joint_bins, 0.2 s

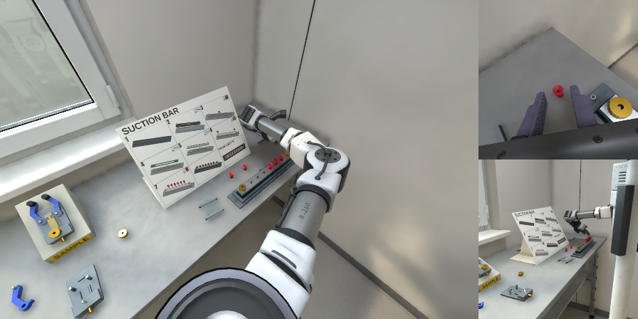R joints 49 88 -100 71 -136 96 109, 856 -319 62, 6 -76 -64, -100 -8 0, 34. Torso joints 606. Base. Head -9 46. Camera 249 -12 599, 69 -11 -72, -16 -99 0

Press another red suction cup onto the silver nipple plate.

128 123 125 118 124 118 125 79 128 128 128 128 128 128
